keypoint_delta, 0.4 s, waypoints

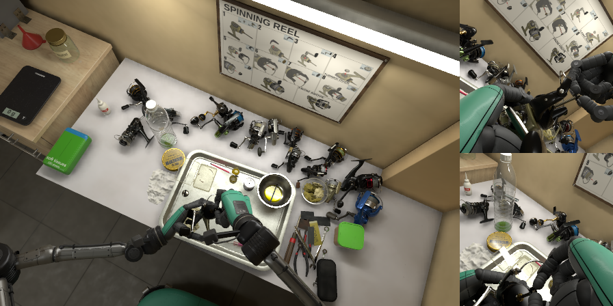R -34 807 150, -42 91 1, -3 -3 100, 0, tips 17 35 107, 19 55 108, 7 44 65, -10 42 57, -22 41 52. L -53 866 124, 99 5 -15, -15 1 -99, 75, tips 15 -1 125, 23 -95 125, 5 -88 125, -10 -43 54, -22 -42 50. Base. Camera 1039, 0 93 36, 100 0 0

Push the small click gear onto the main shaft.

R496509487501501522502495531t500505498i500496498m500500500r500500500l500500500 L500500500502500515497499485t503462497i499529499m500508500r500500501l500500500
